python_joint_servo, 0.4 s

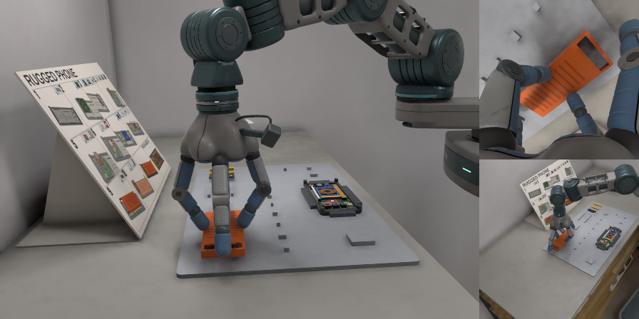R joints 13 -55 56 53 0 70 36, 608 310 42, 0 0 -100, 99 11 0, 39, tips 0 -28 158, 104 0 153, 0 30 158, -103 0 153. Torso joints 537. Camera 524 933 286, 9 -97 -24, -100 -8 -4
arm.servo_j([0.233, -0.968, 0.981, 0.931, 0.002, 1.229, 0.625])
arm.gripper.move(0.039)
arm.move_thumb(0.000, -0.028, 0.158)
arm.move_index(0.104, 0.000, 0.153)
arm.move_middle(0.000, 0.030, 0.158)
arm.move_ring(-0.103, 0.000, 0.153)
torso.move(0.537)

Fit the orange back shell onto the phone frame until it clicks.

arm.servo_j([0.347, -1.096, 0.863, 1.064, 0.001, 1.215, 0.640])
arm.gripper.move(0.024)
arm.move_thumb(0.000, -0.022, 0.155)
arm.move_index(0.098, 0.000, 0.156)
arm.move_middle(0.000, 0.020, 0.154)
arm.move_ring(-0.097, 0.000, 0.156)
